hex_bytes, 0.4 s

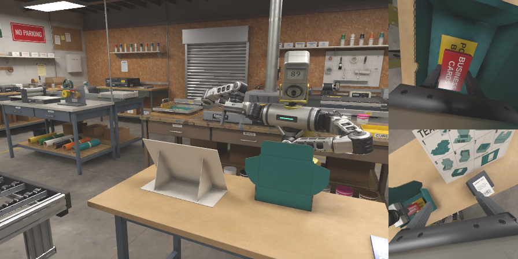R 194 311 1400, -25 93 -28, -76 -1 65, 103. L 442 571 1222, 0 100 0, -42 0 -91, 54. Base. Camera 638, 0 23 97, 100 0 0

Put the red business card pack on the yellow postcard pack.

8008008008008008000F680481E97380280A801993800800800
